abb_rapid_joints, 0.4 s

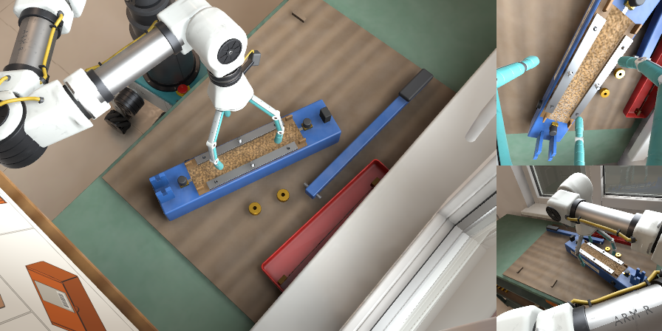R joints 109 64 -90 136 89 -96 101, 508 -258 115, 16 -10 -98, 85 -49 19, 137, tips 0 -77 199, 64 37 199, -65 37 199. Torso joints 240. Base. Camera 818 -594 1136, -24 27 -93, 82 57 -5
MoveAbsJ [109.3,63.7,-90.2,136.0,89.3,-95.9,101.5], vmax, fine, tool0;
g_MoveTo 137.2;
Set_thumb [0.0,-76.6,198.9];
Set_index [64.2,36.9,198.6];
Set_middle [-64.6,36.9,198.7];
Set_torso [239.6];
Set_base [0.0,0.0,0.0];

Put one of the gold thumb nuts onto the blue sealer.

g_MoveTo 174.9;
Set_thumb [0.0,-96.7,198.9];
Set_index [83.2,47.9,199.6];
Set_middle [-83.6,47.9,199.7];
